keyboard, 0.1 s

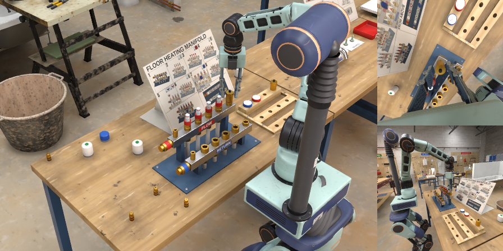R 157 1056 1546, -1 100 -1, 100 1 -3, 38. Base. Camera 1253, 0 62 78, 100 0 0

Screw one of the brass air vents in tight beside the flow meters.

> q13
